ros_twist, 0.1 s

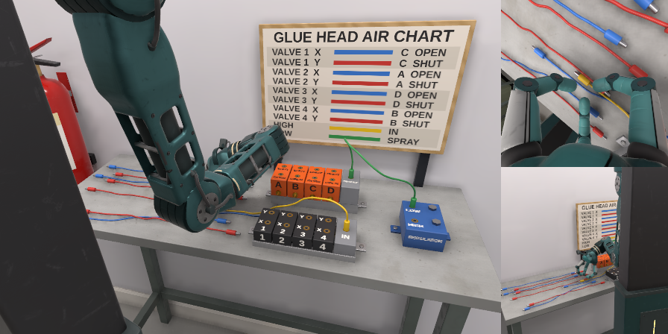R 359 144 31, -12 41 -91, 24 -87 -42, 28, tips 0 -22 136, 19 11 136, -20 11 137. Base. Camera -194 -362 534, 72 50 -48, 54 -84 -5

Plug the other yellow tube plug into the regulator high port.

twist: {linear: {x: -0.010, y: 0.019, z: -0.063}, angular: {x: -0.18, y: -0.09, z: 0.26}}
gripper: {position: 0.024}
thumb: {thumb_x: 0.000, thumb_y: -0.020, thumb_z: -0.010}
index: {index_x: 0.000, index_y: 0.000, index_z: 0.000}
middle: {middle_x: -0.008, middle_y: 0.009, middle_z: -0.010}
cmd_vel: {linear: {x: 0.000, y: 0.000}, angular: {z: 0.00}}
